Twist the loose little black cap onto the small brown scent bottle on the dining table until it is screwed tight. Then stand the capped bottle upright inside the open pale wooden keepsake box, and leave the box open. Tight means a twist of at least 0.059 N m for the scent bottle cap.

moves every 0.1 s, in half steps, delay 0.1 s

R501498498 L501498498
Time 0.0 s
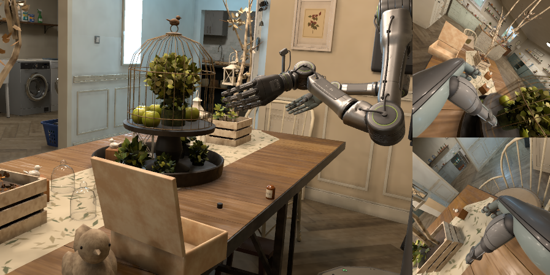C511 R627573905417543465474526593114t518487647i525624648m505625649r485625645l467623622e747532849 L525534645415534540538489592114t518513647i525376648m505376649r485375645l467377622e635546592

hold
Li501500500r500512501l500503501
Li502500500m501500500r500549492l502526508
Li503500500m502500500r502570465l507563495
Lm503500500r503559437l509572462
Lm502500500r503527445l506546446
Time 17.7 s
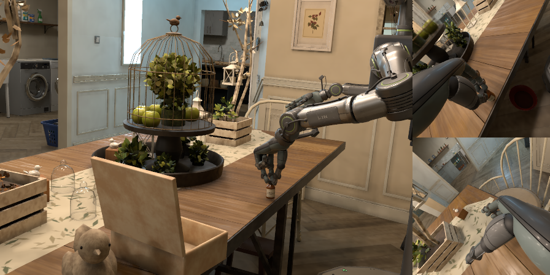C511 R627573905417543465474526593114t518487647i525624648m505625649r485625645l467623622e757542864 L562605633501600499552499415007t518459647i528435648m507431648r488449567l474451561e628522553

L502498501502442501500
L502498501502440501500
L502498501501438503500
L499496502501436503500
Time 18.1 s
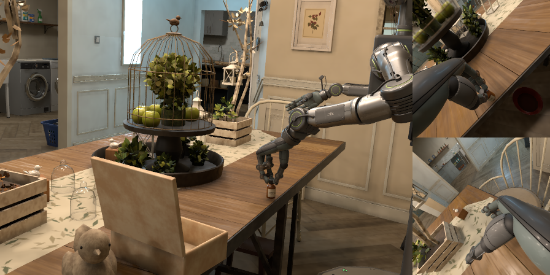C511 R627573905417543465474526593114t518487647i525624648m505625649r485625645l467623622e757542864 L562605633501600500576499435007t518459647i528435648m507431648r488449567l474451561e631523553

L499496502499430502500
L500496500499420502500
L500498500499412502500
L500498500500410500500
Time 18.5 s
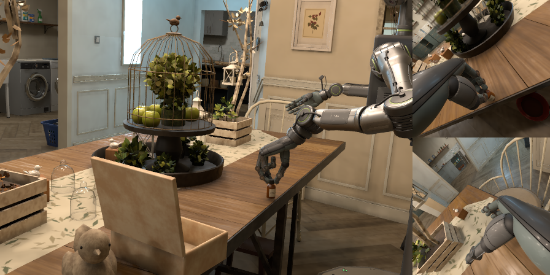C511 R627573905417543465474526593114t518487647i525624648m505625649r485625645l467623622e757542864 L562604634500600500595500467007t518459647i528435648m507431648r488449567l474451561e635535555

L500498500500412500500
L502498501498430499500
L504500502498456499500
hold
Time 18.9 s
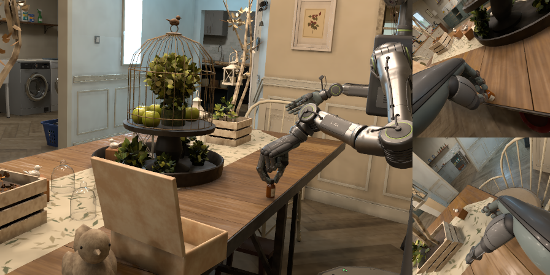C511 R627573905417543465474526593114t518487647i525624648m505625649r485625645l467623622e757542864 L561604634499600501599501514007t518459647i528435648m507431648r488449567l474451561e637558565

hold
Lt500488497i499504499m500507497
hold
hold
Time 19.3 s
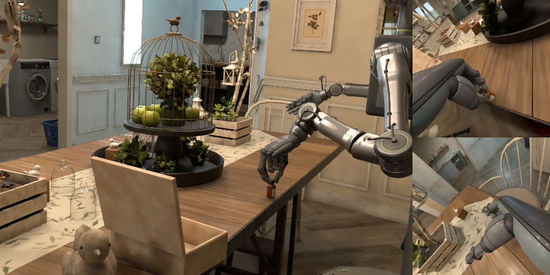C511 R627573905417543465474526593114t518487647i525624648m505625649r485625645l467623622e757542864 L562604634500600500597500523008t518459647i528435649m507431648r488449567l474451561e637563569

Li499505498
L501500498t501483494i498508497m500510495
L501508498t502480492i498509496m499511494
L501514498
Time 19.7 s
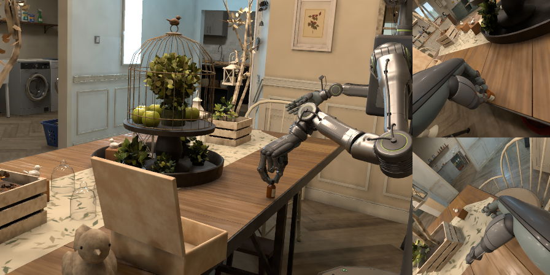C511 R627573905417543465474526593114t518487647i525624648m505625649r485625645l467623622e757542864 L562604634500600500597500523008t517459648i528435649m507431648r488449567l474451561e637564569

L501518498
L501518498500506500500m500511495
L501514498500522500500t502477492i498509497m500512495
L502514496501544498500t502474490i498510496m500513494
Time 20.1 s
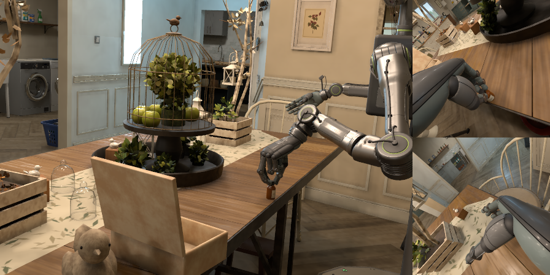C511 R628573905417543465474526593114t518487647i525624648m505625649r485625645l467623622e757542864 L562606634500600500598500522007t518459647i528436648m506432647r488449567l474451561e638565570

L502514495501568498500t503471488i497512495m500515493
L501514494501584498500
L501514494503594499500
L501514494503594499500t504470488i497512495m499513495
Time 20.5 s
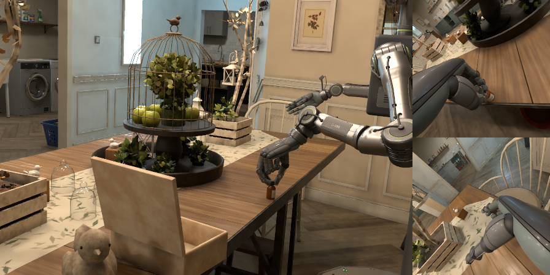C511 R628573905417543465474526593114t518487647i525624648m505625649r485625645l467623622e757542864 L562606634500600499600500491006t518458647i528437648m507432647r488449567l474451561e638551562

L501512492503586499500
L500512491503578499500
L499512493504570500500
L497512492504564502500
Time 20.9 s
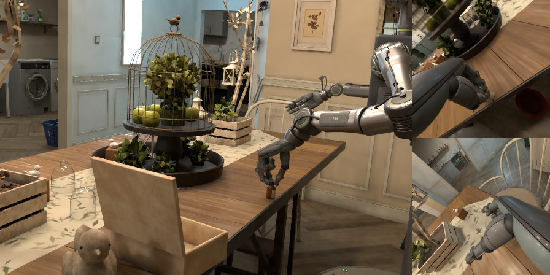C511 R628573905417543465474526593114t518487647i525624648m505625649r485625645l467623622e757542864 L562606634501600499583499445006t519458647i527437648m506433647r488449567l474451561e634532554

L497512492502560501500
L497514492502560501500
L496512494502562501500
L496512494503562499500
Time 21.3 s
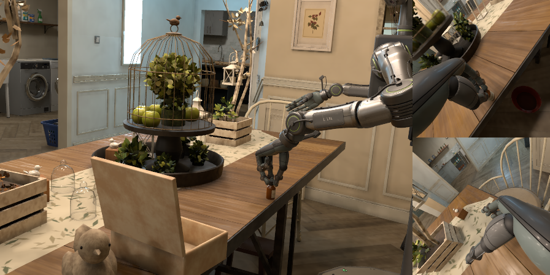C511 R628573905417543465474526593114t518487647i525624648m505625649r485625645l467623622e757542864 L562606634500600499560499420005t520458647i527436648m506433647r488449567l474451561e630526554

L496512494501564498500
L496514494501572498500
L498512495502582501500
L497512497503590499500
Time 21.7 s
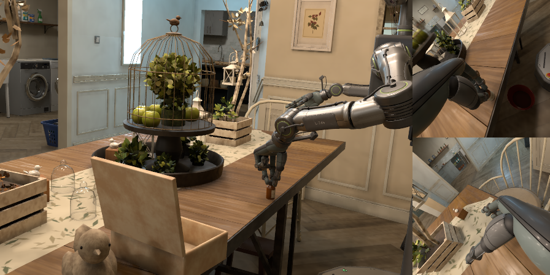C511 R628573905417543465474526593114t518487647i525624648m505625649r485625645l467623622e757542864 L562606634500600499528499404005t521458647i527436649m506433647r488449567l474451561e626529555

L497512497503596499500
L495512496501598498500
L495512496501600498500
L495514498500600500500
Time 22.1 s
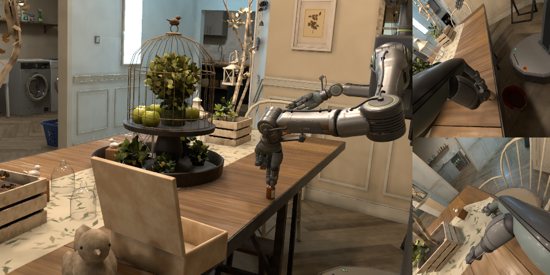C511 R628573905417543465474526593114t518487647i525624648m505625649r485625645l467623622e757542864 L562606633500600500479500402005t522457647i527435649m506433647r488449567l474451561e619539562

L496514498500600500500
L496512498498590499500
L496512498498578499500
L498512499498554499500
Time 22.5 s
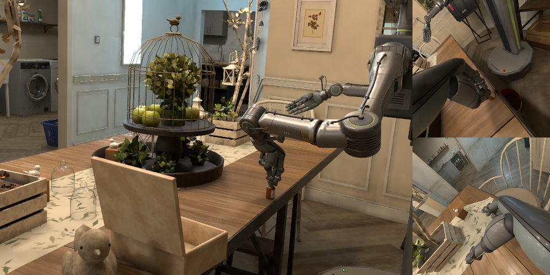C511 R628573905417543465474526593114t518487647i525624648m505625649r485625645l467623622e757542864 L561606633499600501432500427003t526455646i528433649m506435647r488449567l474451561e609553573

hold
hold
hold
hold
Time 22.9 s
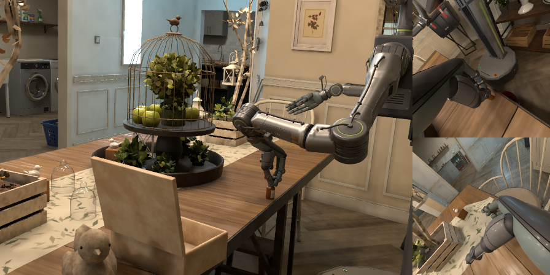C511 R628573905417543465474526593114t518487647i525624648m505625649r485625645l467623622e757542864 L561606634500600500417500445002t528454646i527432650m506437646r488449567l474451561e605558579

hold
L501498498t494477490m501508496
L499486497500496500500t493479492i498516494m501506497
L498484499500476500500t493481492i498515494
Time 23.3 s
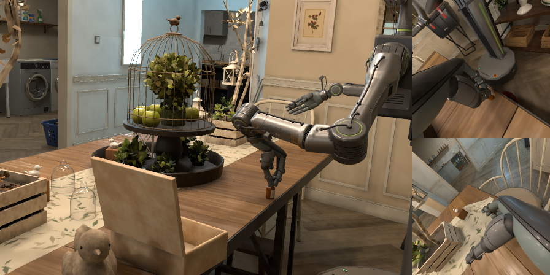C511 R628573905417543465474526593114t518487647i525624648m505625649r485625645l467623622e757542864 L561606634500600500416500445002t528454646i527432650m506436647r488449567l474451561e605558579

L496486500500450500500t492484494i498513495m500505497
L495490502500420500500t493490497i498509497m500504498l500499500
L492496503502400501500t495487495i497510496m500507496
L489496504502388501500t497484494m500509495
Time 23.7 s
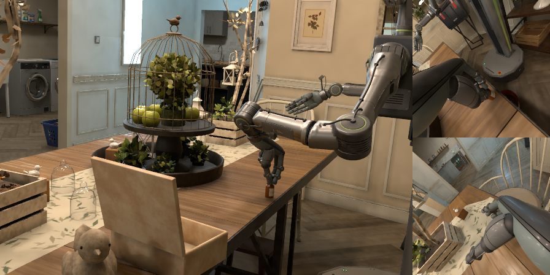C511 R627573905417543465474526593114t518487647i525624648m505625649r485625645l467623622e757542864 L560605634500600499430500428005t524456647i529433649m506433648r488449567l474450560e608553574

L488498503502384501500t499482493
L489496504504388502500
L491496505504398502500t500483494
L493496506504408502500
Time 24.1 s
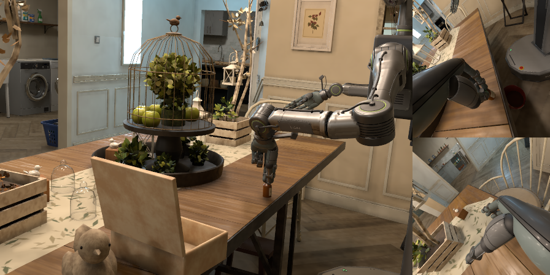C511 R627573905417543465474526593114t518487647i525624648m505625649r485625645l467623622e757542864 L558605634501600498484499401005t524456647i528433649m506433648r488449567l474450560e617539562

L493498506503416503500
L495498507503424503500
L496498505501430503500
L496496505502434501500t501484494
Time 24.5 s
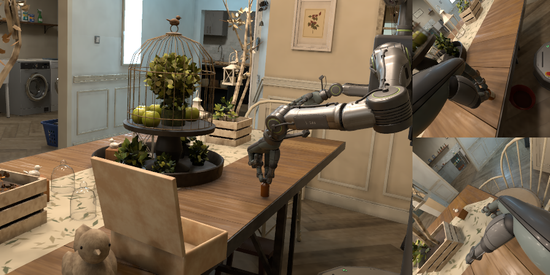C511 R627573905417543465474526593114t518487647i525624648m505625649r485625645l467623622e757542864 L557605635501600499532499405005t525456647i528433649m506433648r488449567l474450560e623531557

L496496505502436501500
L495496507501438503500
L495498507501438503500
L496498505501446503500
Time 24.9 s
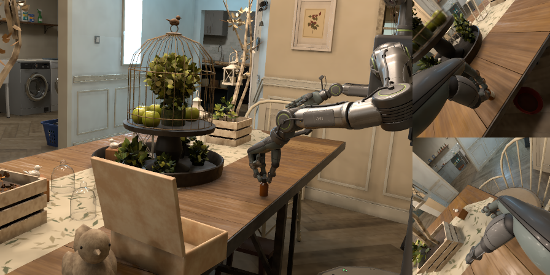C511 R627573905417543465474526593114t518487647i525624648m505625649r485625645l467623622e757542864 L556605636501600499564499423005t526456647i528433649m506434647r488449567l474450560e627529555

hold
hold
L500498500
Lt500490497i498507498m501505498
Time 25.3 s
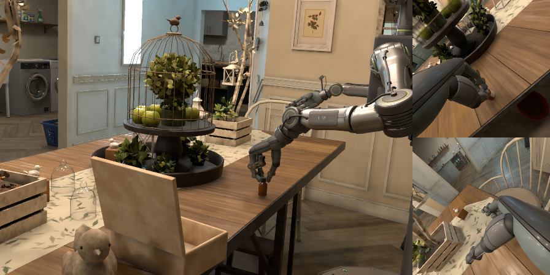C511 R627573905417543465474526593114t518487647i525624648m505625649r485625645l467623622e757542864 L555605637500600500580500440004t526455647i528433649m506434647r488449567l474450560e629533556

hold
hold
Li498509497
hold
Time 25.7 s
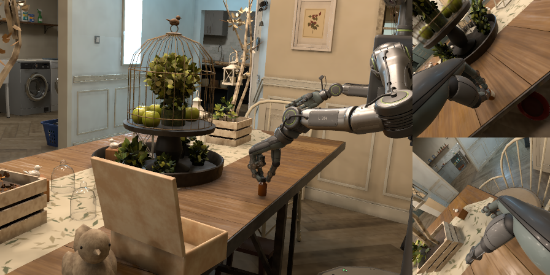C511 R627573905417543465474526593114t518487647i525624648m505625649r485625645l467623622e757542864 L555605637500600500580500440005t527456647i529432650m507434648r488449567l474450560e629533556

hold
L501504498
L501508498
L501512498
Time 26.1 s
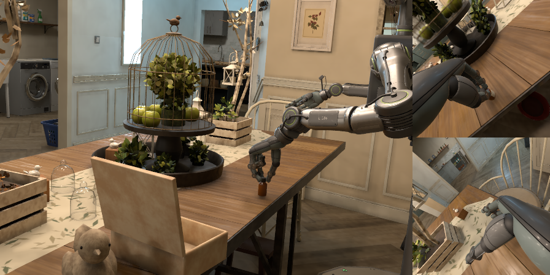C511 R627573905417543465474526593114t518487647i525624648m505625649r485625645l467623622e757542864 L555605637500600500580500440005t528456647i529432650m507434648r488449567l474450560e629534556

L503510499
hold
hold
Lt499487495m500506496
